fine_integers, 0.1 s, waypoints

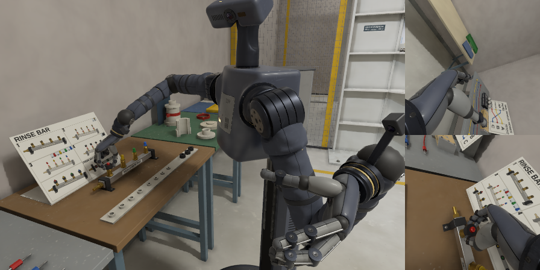R 547 -320 95, -2 1 -100, 99 15 -1, 23, tips 15 26 124, 24 64 126, 6 65 125, -10 43 56, -22 42 51. L 221 495 362, 95 -30 5, -29 -90 33, 96, tips 15 12 123, 21 -106 124, 4 -106 125, -13 -107 122, -28 -104 102. Base. Camera 385 766 575, -22 -92 -33, -97 25 -3
54677,-31970,9514,-20357,-23647,-5,2329,1512,2610,12438,2414,6420,12552,638,6458,12478,-1014,4342,5564,-2193,4195,5119,22092,49519,36228,18982,383,18928,9600,1501,1196,12309,2112,-10564,12424,400,-10618,12530,-1257,-10691,12154,-2816,-10436,10223,0,0,0

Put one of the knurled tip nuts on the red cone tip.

54701,-32000,9336,-24543,-19293,-74,942,1886,4924,11732,2248,5209,12160,605,5559,12123,-1045,4287,5578,-2128,4117,5153,22146,49533,36209,18981,387,18927,9600,1501,1195,12310,2112,-10563,12425,400,-10616,12531,-1257,-10691,12154,-2816,-10435,10223,-2,-1,-3
